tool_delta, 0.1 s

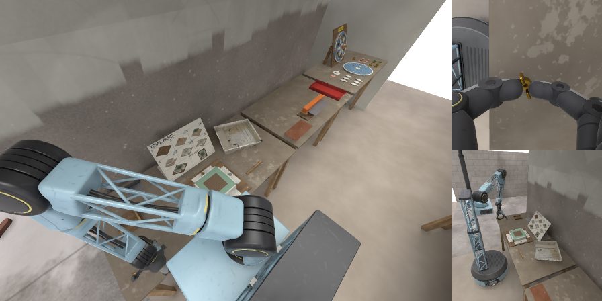R -327 1026 134, -4 100 4, -75 -6 66, 6, tips 0 -17 159, 30 107 171, 0 12 161, -30 101 174. Base. Head -43 50. Camera 1081, 0 77 64, 100 0 0

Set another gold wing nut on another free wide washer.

R457499464500501485494t500504498i500500500m500493497r500500500 B500500500
